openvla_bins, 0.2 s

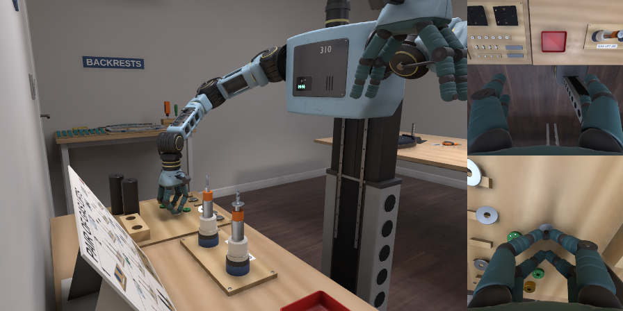R -201 174 1037, 1 98 21, -69 16 -71, 8, tips 19 -11 131, 19 14 132, -19 6 130, -19 -5 130. L 242 -93 439, 1 98 21, -51 -18 84, 112, tips 19 66 131, 19 -66 131, -19 -66 131, -19 66 131. Base. Camera 416, 0 -98 -21

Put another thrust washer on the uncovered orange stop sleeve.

132 123 121 128 128 128 0 128 128 128 128 128 128 128 128 128 128 128 128 128 128 128 128 128 128 255 128 128 128 128 128 128 128 128 128 128 128 128 128 128 128
